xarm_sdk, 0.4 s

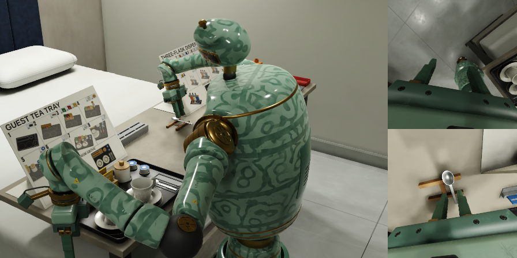R 454 -538 47, -29 7 -95, -25 -97 0, 22. L 329 532 197, 0 0 -100, 38 -93 0, 70. Base. Camera -199 1261 903, 28 -85 -44, -95 -31 0
right.set_servo_cartesian([454.1, -537.6, 47.1, 179.9, 17.3, -14.6])
right.set_gripper_position(168)
left.set_servo_cartesian([328.6, 531.6, 197.5, 179.8, 0.0, 22.2])
left.set_gripper_position(540)
base.move(0.0, 0.0, 0.0)

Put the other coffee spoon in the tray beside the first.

right.set_servo_cartesian([454.7, -538.0, 26.8, 179.8, 17.2, -14.7])
left.set_servo_cartesian([328.7, 531.6, 197.4, 179.8, 0.0, 22.2])
